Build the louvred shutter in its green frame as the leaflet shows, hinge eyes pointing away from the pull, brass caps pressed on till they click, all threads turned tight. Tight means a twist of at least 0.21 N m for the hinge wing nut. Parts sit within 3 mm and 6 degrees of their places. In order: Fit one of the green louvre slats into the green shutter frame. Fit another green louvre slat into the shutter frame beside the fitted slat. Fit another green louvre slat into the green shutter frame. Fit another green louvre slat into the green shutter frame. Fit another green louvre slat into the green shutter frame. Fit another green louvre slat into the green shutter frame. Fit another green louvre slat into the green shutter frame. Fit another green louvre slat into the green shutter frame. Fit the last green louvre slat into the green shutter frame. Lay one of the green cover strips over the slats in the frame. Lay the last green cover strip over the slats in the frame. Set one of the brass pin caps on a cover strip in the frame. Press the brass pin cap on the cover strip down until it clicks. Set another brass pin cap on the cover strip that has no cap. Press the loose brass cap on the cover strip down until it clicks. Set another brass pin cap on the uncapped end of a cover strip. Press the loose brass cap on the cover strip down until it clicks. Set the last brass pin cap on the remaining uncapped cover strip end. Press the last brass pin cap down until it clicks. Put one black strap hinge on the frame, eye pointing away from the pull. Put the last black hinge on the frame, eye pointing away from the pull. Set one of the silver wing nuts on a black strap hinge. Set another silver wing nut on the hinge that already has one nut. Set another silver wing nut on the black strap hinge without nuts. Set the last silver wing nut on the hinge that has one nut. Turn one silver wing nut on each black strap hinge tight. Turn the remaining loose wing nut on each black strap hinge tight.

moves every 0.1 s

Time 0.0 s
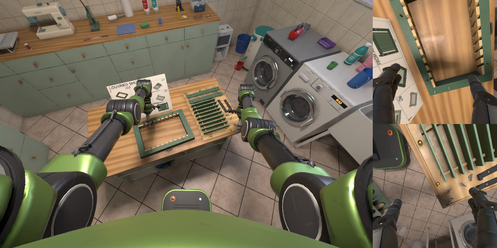C561 R582712373500600500501500600126t500425646i512574647m488574647e567627310 L436712381500600500499500400126t500575645i512426647m488426647e439614322

R500498498t500501500i500499500m500499500 L500497496
R500499498501500500500t500509500i500491500m500491500 L500499501503500500500
R500499499502500500500t500512500i500488500m500488500 L499501510508500500500
Rt500511500i500489500m500489500 L499502512509500500500
Rt500510499i500490499m500490499
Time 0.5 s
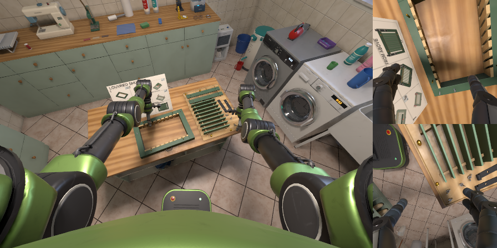C561 R582712373500600501501499600106t500437646i512561647m488561647e567628309 L436713385500600507499507400126t500575645i512426647m488426647e439615321

Rt500511500i500489500m500489500 L500499501
Rt500511500i500489500m500489500
Rt500512500i500488500m500488500
Rt500511500i500489500m500489500
Rt500511500i500489500m500489500
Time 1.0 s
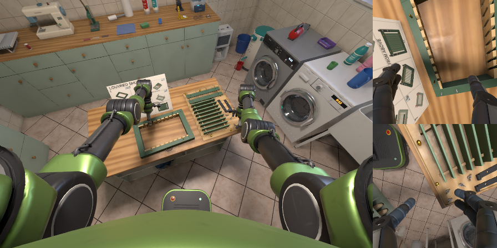C561 R582712373500600501501499600073t500454646i512545647m488545647e567628309 L436713386500600508499508400126t500575645i512426647m488426647e439613322

Rt500511500i500488500m500488500
Rt500512500i500488500m500488500
Rt500512500i500488500m500488500
Rt500512500i500488500m500488500
Rt500513500i500488500m500488500
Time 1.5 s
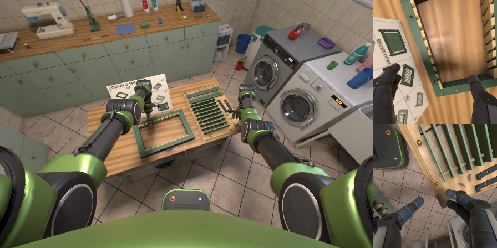C561 R582712373500600501501499600039t500471646i512528647m488528647e567628309 L436713386500600508499508400126t500575645i512426647m488426647e439613322

Rt500513500i500487500m500487500
Rt500504499i500497499m500497499
Rt500513495i500489497m500489497
Rt500504500i500495500m500495500
Rt500511497i500491498m500491498
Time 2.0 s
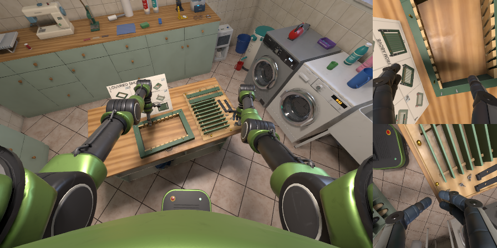C561 R582712373500600501501499600012t500485644i512515646m488515646e567628309 L436713386500600508499508400126t500575645i512426647m488426647e439613322

Rt500496502i500502501m500502501 Lt500498500i500502500m500502500
R500500504503499499500t500504499i500496499m500496499 L494496498502499500500t500490500i500510500m500510500
R502502512508499498500t500496502i500502501m500502501 L485495502504498500500t500488500i500512500m500512500
R503502519514498498500 L470493507508495501500t500489500i500511500m500511500
R504500522520498497500i500502501m500502501 L456490513513492501500t500489500i500511500m500511500
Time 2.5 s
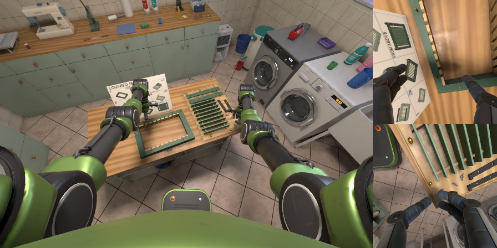C561 R583713378502599512499488599012t500485645i512514646m488514646e566628308 L429712388499599514502514401106t500562646i512439647m488439647e437619318

R502496512519498497500 L442486514517489502500t500489500i500511500m500511500
R498491496515498497500 L432481513519487503500t500489500i500511500m500511500
R497490488509499498500 L426476507520486504500t500489500i500511500m500511500
L425471500521486504500t500489500i500511500m500511500
L427466492520486505500t500489500i500511500m500511500
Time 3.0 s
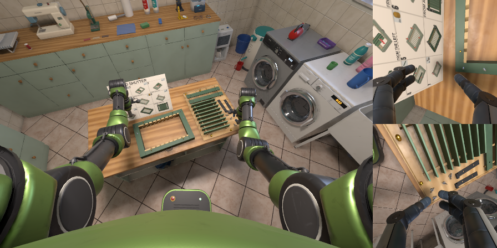C561 R583710379504596529497471596014t500484645i512515646m488515646e564640295 L399702393489591541520542411073t500546646i512455647m488455647e427632305

L430463485520487506500t500489500i500511500m500511500
R500500499 L435459477519487507500t500488500i500512500m500512500
L439457469518487508500t500488500i500512500m500512500
L444453462518487508500t500488500i500512500m500512500
L449451457517488508500t500487500i500513500m500513500
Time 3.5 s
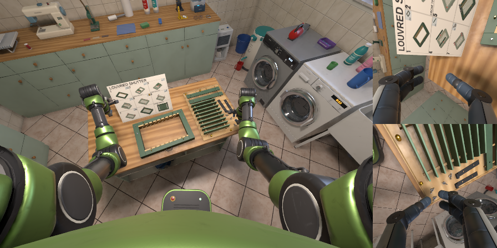C561 R583710379504596529497471596014t500484645i512515646m488515646e564640295 L371684381471575560530567432039t500528646i512472647m488472647e422644286

L456450452516488509500t500494500i500505500m500505500
L462449449515489509500t500489497i500509498m500509498
L468449446514489510500t500496500i500505500m500505500
L472448444514489510500t500489496i500509497m500509497
L478447441513489510500t500501501i500500501m500500501
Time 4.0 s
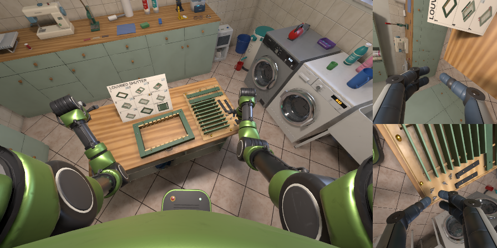C561 R583710379504596529497471596014t500484645i512515646m488515646e564640295 L356664362453557567529582451019t500518645i512482646m488482646e424652269

L484446439513489510500t500501501i500500501m500500501
L490446438512490510500
L495447437511490510500
L499450441510490510500
L501455446509491509500
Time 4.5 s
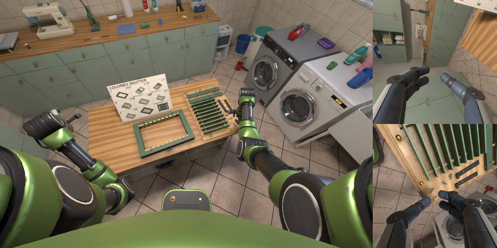C561 R583710379504596529497471596014t500484645i512515646m488515646e564640296 L351640335436537567522593471020t500519646i512482647m488482647e432656255

L502464457508493507500
L502473468506495506500
L502484481
L501492491
hold
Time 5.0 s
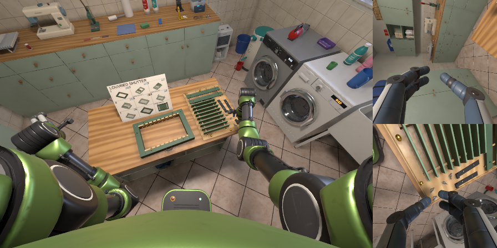C561 R583710379504596529497471596014t500484645i512515646m488515646e564640296 L352629323429526565516596479020t500519646i512482647m488482647e436657250

hold
hold
hold
R501499498 L500499498
R501498497 L500499497
hold
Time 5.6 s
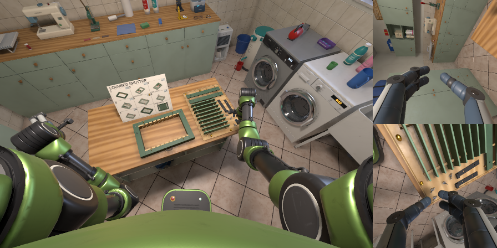C561 R583710379504596529497471596014t500484645i512515646m488515646e564640295 L352629322429526565516596479020t500519646i512482647m488482647e436657249

hold
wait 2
B500499503
B501496512
L501499498 B502493523
B504490533
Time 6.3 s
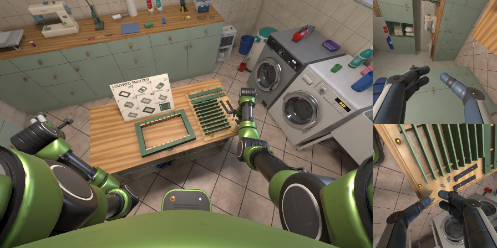C561 R583710379504596529497471596014t500484645i512515646m488515646e564640295 L352629322429526565516596479020t500519646i512482647m488482647e437657250

B505487543
B506484552
B506481560
B507479566
B508478572
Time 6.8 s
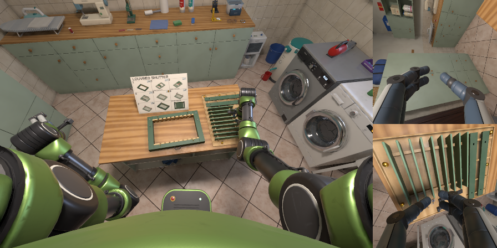C561 R583710379504596529497471596014t500484645i512515646m488515646e564640295 L352629322429526565516596479020t500519646i512482647m488482647e436657249

B509477576
B509476579
B509476580
B509476579
B509477576
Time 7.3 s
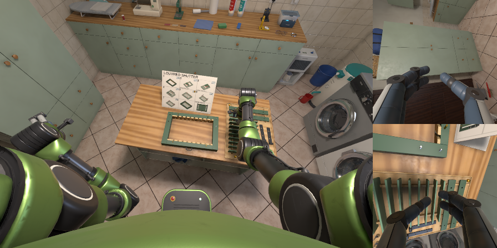C561 R583710379504596529497471596014t500484645i512515646m488515646e564640295 L352629322429526565516596479020t500519646i512482647m488482647e436657249

B508478573
B507479569
B507481562
B506483554
B505486546
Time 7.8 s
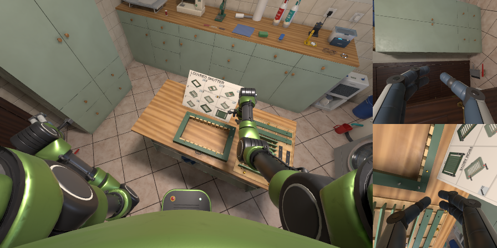C561 R583710379504596529497471596014t500484645i512515646m488515646e564640295 L352629322429526565516596479020t500519646i512482647m488482647e436657249

B504489537
B503492526
B501495515
hold
hold
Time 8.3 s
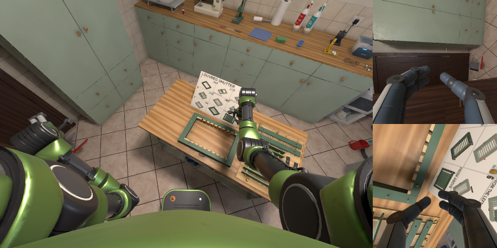C561 R583710379504596529497471596014t500484645i512515646m488515646e564640295 L352629322429526565516596479020t500519646i512482647m488482647e436657249

hold
hold
hold
hold
hold
